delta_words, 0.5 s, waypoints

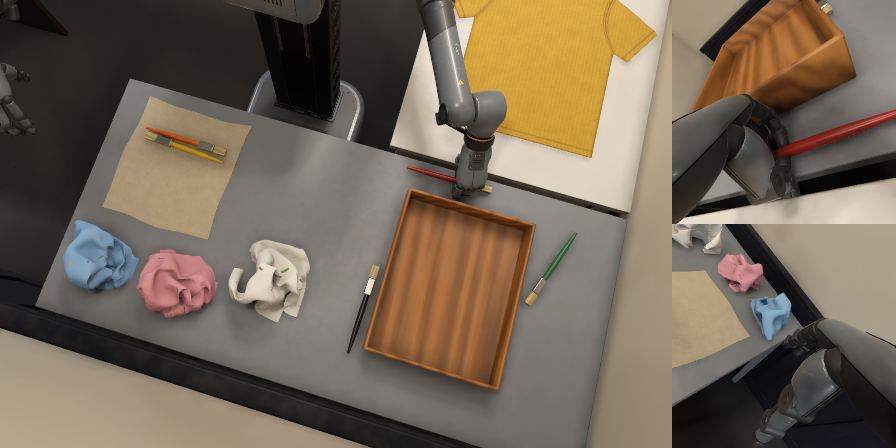R -650 964 456, 0 100 0, 13 0 -99, 96, tips 17 -13 122, 29 106 123, 6 107 125, -18 107 121. L 295 1167 342, 0 100 -1, 2 1 100, 2, tips 17 -31 107, 25 -56 108, 6 -44 72, -13 -40 63. Base. Camera 1165, 0 98 20, 100 0 0

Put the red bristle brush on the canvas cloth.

R right 1 near 1 L right 1 up 12 away 2 tipaway 0 close 2t500496500i500504499m500500496r500499496
